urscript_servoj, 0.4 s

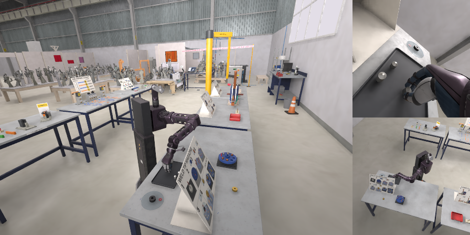R joints 115 68 80 102 -83 -40 -21, -177 -586 24, 1 0 -100, -91 -41 0, 9, tips 12 28 105, 20 49 106, 5 49 106, -8 34 54, -18 33 49. Torso joints 563. Base. Camera -630 -1393 743, 51 78 -35, 83 -56 -4
servoj([2.0146, 1.1837, 1.3899, 1.7776, -1.4544, -0.6960, -0.3682])
rq_move(227)
set_thumb([0.012, 0.028, 0.105])
set_index([0.020, 0.049, 0.106])
set_middle([0.005, 0.049, 0.106])
set_ring([-0.008, 0.034, 0.054])
set_little([-0.018, 0.033, 0.049])
set_torso([0.563])
set_base([0.000, 0.000, 0.0000])

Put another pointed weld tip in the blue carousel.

servoj([1.9962, 1.1080, 1.2768, 1.8548, -1.4867, -0.8253, -0.3890])
rq_move(255)
set_thumb([0.013, 0.038, 0.102])
set_index([0.019, 0.042, 0.104])
set_middle([0.005, 0.046, 0.104])
set_ring([-0.008, 0.034, 0.052])
set_little([-0.018, 0.033, 0.046])
